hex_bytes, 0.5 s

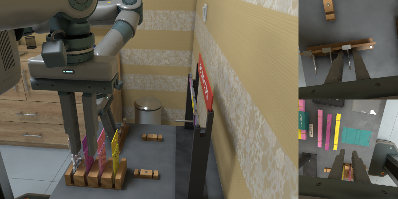R -116 273 378, 0 100 0, -99 0 11, 20. L -127 513 777, 25 97 -2, -11 0 -99, 24. Base. Camera 540, 0 42 91, 100 -1 0

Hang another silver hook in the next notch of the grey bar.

800800800800800800D7F82A7FD76480280C800FFF800800800
